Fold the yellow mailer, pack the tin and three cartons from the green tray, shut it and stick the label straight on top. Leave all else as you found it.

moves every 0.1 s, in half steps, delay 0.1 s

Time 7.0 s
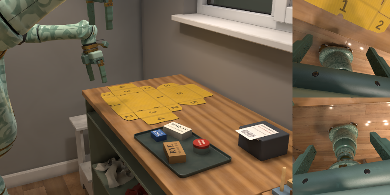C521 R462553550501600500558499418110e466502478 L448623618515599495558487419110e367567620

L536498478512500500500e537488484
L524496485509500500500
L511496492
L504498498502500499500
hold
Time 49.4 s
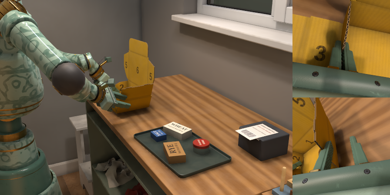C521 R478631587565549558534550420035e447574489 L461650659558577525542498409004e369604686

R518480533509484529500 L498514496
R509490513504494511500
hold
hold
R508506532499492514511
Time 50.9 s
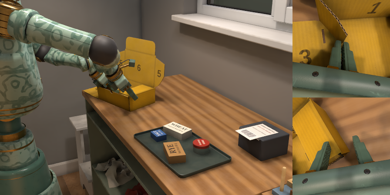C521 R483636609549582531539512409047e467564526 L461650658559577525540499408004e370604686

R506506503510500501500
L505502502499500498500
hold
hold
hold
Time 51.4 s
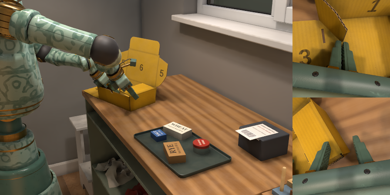C521 R484635610548580536539517409046e467565523 L461651658557578525541500409003e370605685

L501502502498500496533
R500510500497500499500
L501502502499500498500
hold
L501502502499500498503
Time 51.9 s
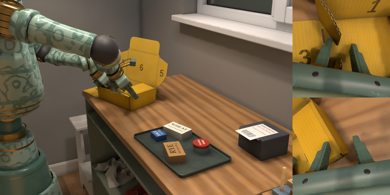C521 R484635610549580536539517409046e467565523 L461650658558578525541499409036e370605686

L496496509503488496500
L487490518504472495503
L485486522503466494500
L483486523505466493500
L484482525509470488500
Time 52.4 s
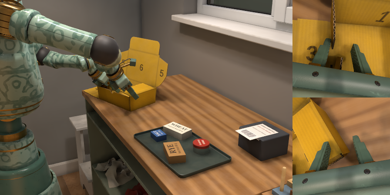C521 R484635610549580536539517409046e467565523 L458648662554574540560499420042e368609680

L486480524512476484500e489508488
L490488515508486489500
L497496506503496496503
hold
hold
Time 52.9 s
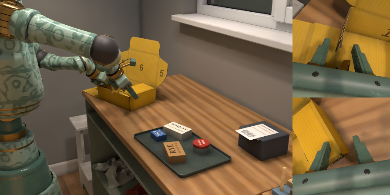C521 R484635610549580536539517409046e466565523 L456645665554568550569499427045e366610678

hold
hold
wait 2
L498500501
hold
hold
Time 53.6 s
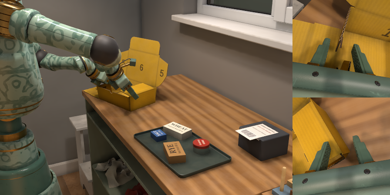C521 R484635610549580536539517409047e466565523 L456645666554568550569499427045e366610679

hold
L507508508500500500491
L512516514500500500479
L511518512
L507516508
L502512504
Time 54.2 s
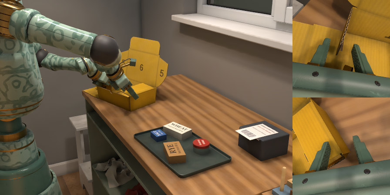C521 R484635610549580536539517409047e466565523 L458648668554568550569499427045e367609679

hold
L498508501504498500476
hold
hold
hold
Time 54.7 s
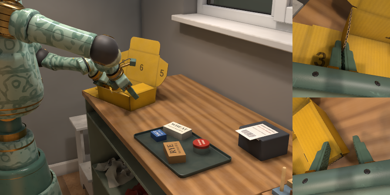C521 R484635610549580536539517409047e466565523 L458648668553568550569499427003e367609679

hold
hold
L498510501499500498500
L496516500496500502500
L495522498492500507500
L494528497488500511500
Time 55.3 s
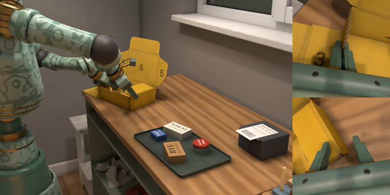C521 R484635610549580536539517409047e466565523 L458648668552570549569499427004e367609679

L494528497488500511500
L495524498
hold
L496518500
hold
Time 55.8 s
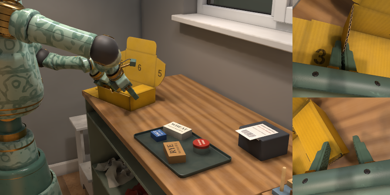C521 R484636610549580536539517409047e466565523 L458650667548575545569500428003e368609678

hold
hold
R491508509496500502488
R487506518498498501506
R491510521498492501500
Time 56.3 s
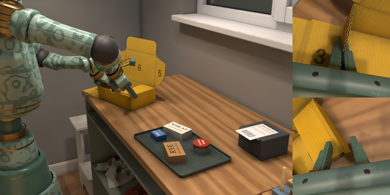C521 R483636611548580536539517409048e467566525 L458650667548576545569500428003e368609678

R499510528501484502500 L496516500499500498500
R513510527505476502500
R523510526508468502500
R529510523508466502500
R531508524508468502500
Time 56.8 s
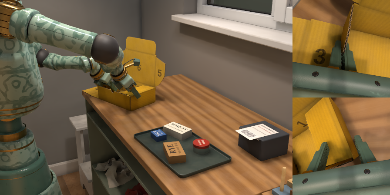C521 R485637619536578551559524423053e467564525 L457650667547576545570500428003e368609678

R532508526507478501500e507482517
R533508527505490502497
R531510528505498502500
R530510527505502502500
R520510516
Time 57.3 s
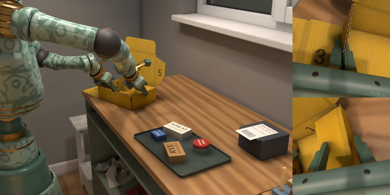C521 R492637626527575561566531432051e468561530 L457650667546576545570500429003e368609678

hold
hold
hold
R505512502490498494497
R505516504484496491494
R504522507481496490500
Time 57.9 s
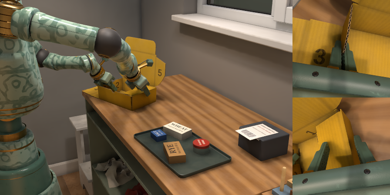C521 R493637627528576559567528432046e469560533 L457650667546577545570500429003e368609678

R507526505480496488500
R511532503475498488500
R511540499469500489500
R511546494466500489500
R511548492464500488500
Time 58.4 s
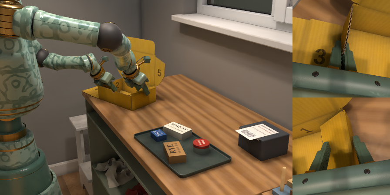C521 R493641629533583545572509431045e469559544 L457651667546577545570500429004e368609678

R511540499466500487500e489502568
R511534499469500485486e485504565
R511522496482500487500
R510506492497500490482
R509500491509500491500
